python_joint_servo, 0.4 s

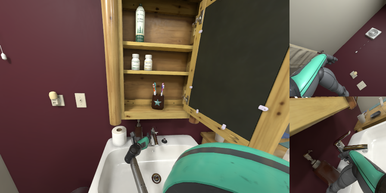R joints 11 -4 26 92 107 50 -32, 486 -549 96, 79 -54 -29, -56 -83 0, 96, tips 15 -12 123, 21 106 124, 4 106 125, -12 107 121, -27 101 104. L joints 31 32 26 111 72 -69 61, 519 331 490, 45 -89 -8, -89 -45 -8, 96, tips 15 12 123, 21 -106 124, 4 -106 125, -13 -107 122, -28 -104 102. Torso joints 329. Camera 82 -72 593, 60 -75 -28, -77 -63 4
right.servo_j([0.185, -0.073, 0.453, 1.607, 1.870, 0.880, -0.555])
right.gripper.move(0.096)
right.move_thumb(0.015, -0.012, 0.123)
right.move_index(0.021, 0.106, 0.124)
right.move_middle(0.004, 0.106, 0.125)
right.move_ring(-0.012, 0.107, 0.121)
right.move_little(-0.027, 0.101, 0.104)
left.servo_j([0.545, 0.562, 0.461, 1.942, 1.260, -1.210, 1.072])
left.gripper.move(0.096)
left.move_thumb(0.015, 0.012, 0.123)
left.move_index(0.021, -0.106, 0.124)
left.move_middle(0.004, -0.106, 0.125)
left.move_ring(-0.013, -0.107, 0.122)
left.move_little(-0.028, -0.104, 0.102)
torso.move(0.329)

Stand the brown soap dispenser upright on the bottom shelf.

right.servo_j([0.274, 0.075, 0.353, 1.432, 1.927, 0.958, -0.474])
right.gripper.move(0.084)
right.move_thumb(0.015, -0.002, 0.125)
right.move_index(0.021, 0.097, 0.126)
right.move_middle(0.004, 0.098, 0.125)
right.move_ring(-0.012, 0.098, 0.121)
right.move_little(-0.028, 0.096, 0.107)
left.servo_j([0.544, 0.562, 0.463, 1.943, 1.261, -1.210, 1.072])
